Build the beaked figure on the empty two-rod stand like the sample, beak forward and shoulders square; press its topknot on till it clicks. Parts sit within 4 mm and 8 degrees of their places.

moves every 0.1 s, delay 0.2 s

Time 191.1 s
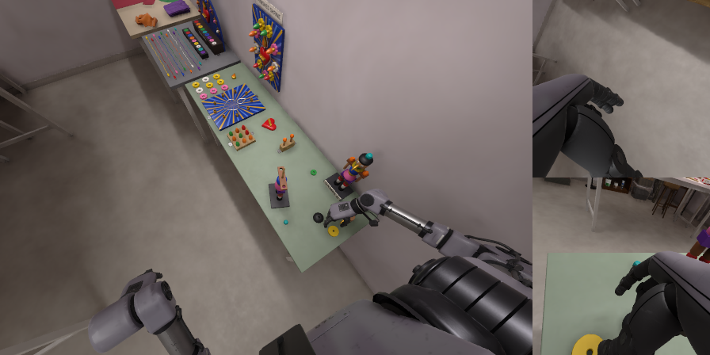C566 R581711284500595469400502507040t515509625i524584626m505543574r489540566l473538559e636617244 L416666223492590457543464417096t515512623i526395624m505394625r484394622l460398603e469653168 E472566

R515516496
R509509497
hold
hold
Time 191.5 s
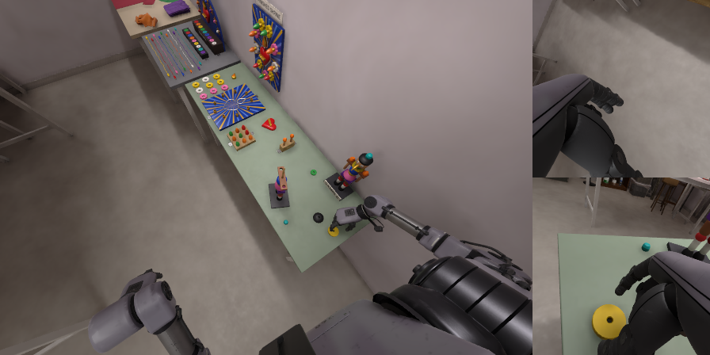C566 R590721282499595469400502509040t515509625i524584626m505543574r489540566l473538559e633620241 L416666223492590457543464417096t515512623i526395624m505394625r484394622l460398603e470653168 E472566

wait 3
Rt499498500i500504500
Rt500491501i501510501
Rt500484500i502517500
Rt500483498i501516498
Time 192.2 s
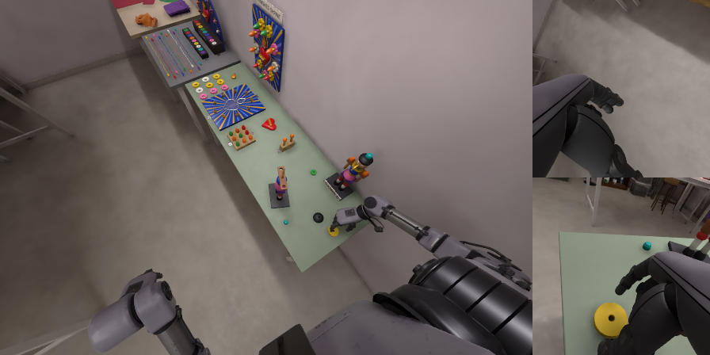C566 R590721282500595469400502509042t515508625i524586626m505543574r489540566l473538559e633620241 L416666223492590457543464417096t515512623i526395624m505394625r484394622l460398603e470653168 E472566

Rt500488498i501510498
hold
hold
hold
